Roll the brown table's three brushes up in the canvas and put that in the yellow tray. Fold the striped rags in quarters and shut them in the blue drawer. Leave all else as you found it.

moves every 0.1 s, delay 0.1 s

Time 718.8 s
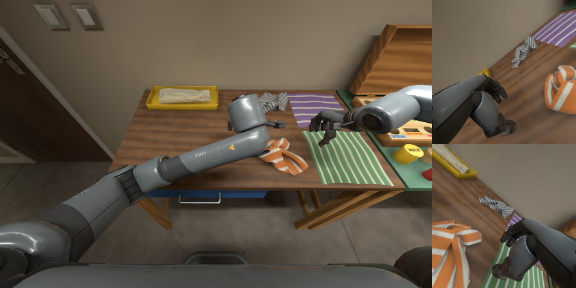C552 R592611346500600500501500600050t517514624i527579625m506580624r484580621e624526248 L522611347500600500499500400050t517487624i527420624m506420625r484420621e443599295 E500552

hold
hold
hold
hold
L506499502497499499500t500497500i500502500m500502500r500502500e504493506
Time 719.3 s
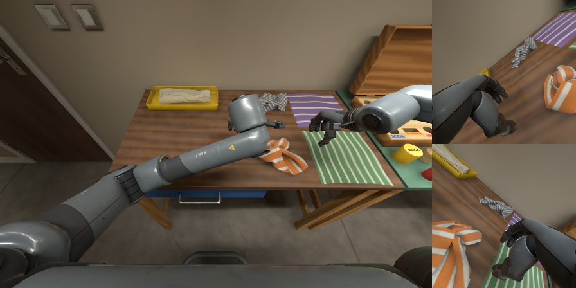C552 R592611346500600500501500600050t517514624i527579625m506580624r484580621e624526248 L522611347500600500499500400050t517487624i527420624m506420625r484420621e443599295 E500552

L514500504494498498500t500494500i499507500m500505500r500505500e508486512
L520500508492496497500m500505500e514482515
L524501509490495496500t500495500m500505500r500505500e519481514
L526501508489495496500t500496500i500505500m500505500r500505500e521480513
L525501506489495496500t500496500m500505500r500505500e520480511
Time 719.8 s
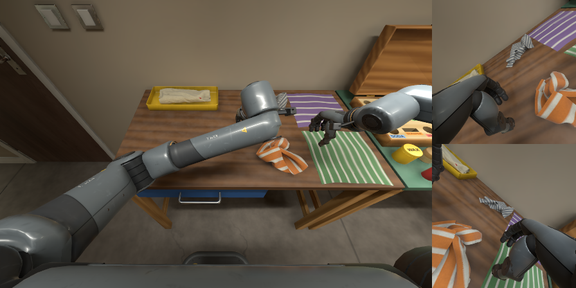C552 R592611346500600501501500600050t517514624i527579625m506580624r484580621e624526249 L533612350506598484506483402036t517480624i526428625m506427625r485427621e452590302 E500552

L524501505489495495500t500499500i500501500m500501500e519482509
L523502504489495495500t501491498i500504499m500503499e518482508
L523504502489494495500t500499500i500501500m500501500e516483506
L523505501489493494500t500494499i500503500m500503500e515484505
L524509499489492493500t499503501i500498501m500499501e513485504
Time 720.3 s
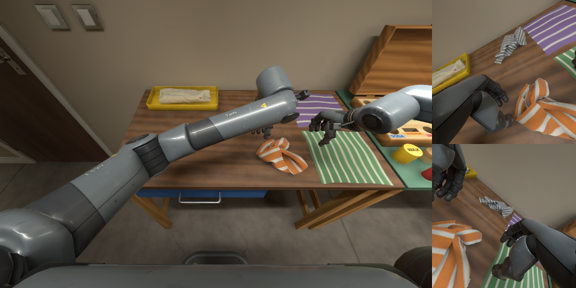C552 R592611346500600501501499600050t517514624i527579625m506580624r484580621e624526249 L547613351518592464514462409027t517474623i525432624m506431624r485430621e462580306 E500552

L523513498489492493500m500499500e512486503
L518514497489492493500e509491501
L513514498490492493500t500501500e507499498
L507512498493495495500
L502510498497498498500
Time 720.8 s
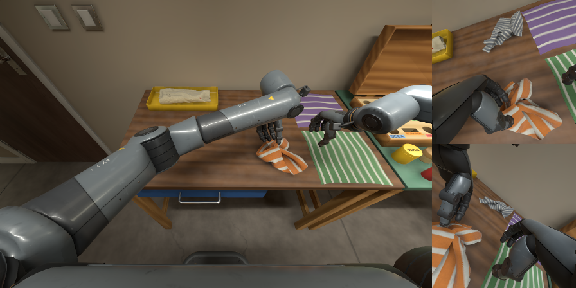C552 R592611346500600501501499600050t517514624i527579625m506580624r484580621e624526249 L556620350534580451520443420030t516476624i526430625m506430625r485430621e467577306 E500552

L500509498
L500508499
L500506499
L500504500
L500502500
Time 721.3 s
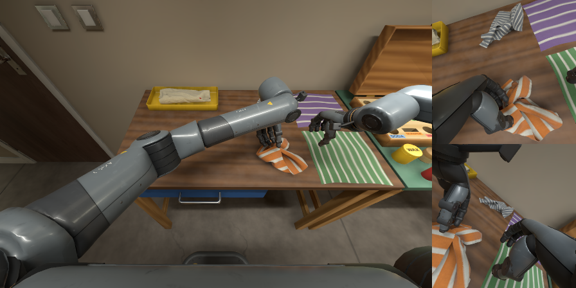C552 R592611346500600501501500600050t517514624i527579625m506580624r484580621e624526249 L556624349534580451521443421030t517476624i526430625m506430625r485430621e467578305 E500552

hold
hold
hold
L499502500
L499504500
L500506500
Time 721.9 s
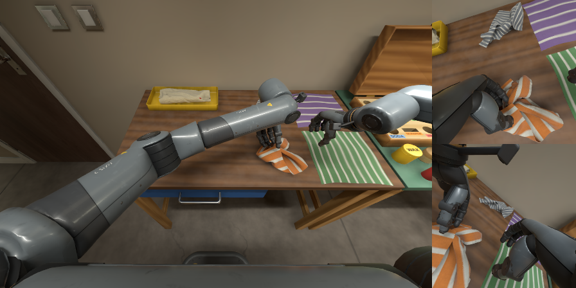C552 R592611346500600501501499600050t517514624i527579625m506580624r484580621e624526249 L556625349534580451521443421030t517476624i526430625m506430625r485430621e467579305 E500552

L501507499
L501506499
L501504499
L501502498
L501501496
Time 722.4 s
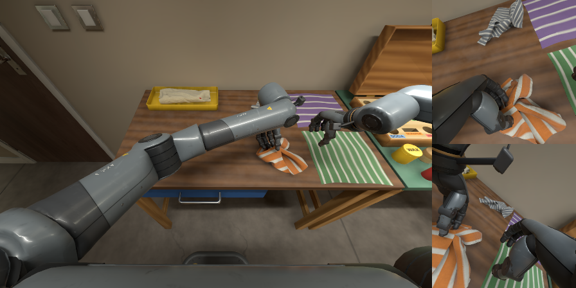C552 R592611346500600501501499600050t517514624i527579625m506580624r484580621e624526249 L557628349534580451521443421030t517476624i526430625m506430625r485430621e467580304 E500552

L502501494
L502500493
L501500493
L500500495
hold
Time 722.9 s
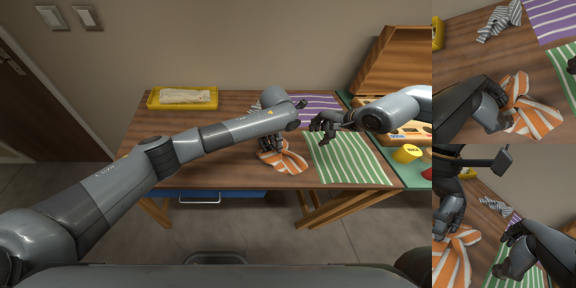C552 R592611347500600501501499600050t517514624i527579625m506580624r484580621e624526249 L558628346534580451520443421030t517476624i526430625m506430625r485430621e467581304 E500552

L500500499
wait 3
Lt500497500i500504500m500503500r500503500
Lt500495500i499506500m500505500r500505500
L500499500t500495500i499506500m500505500r500505500
Lt500496500i499507500m500505500r500506500
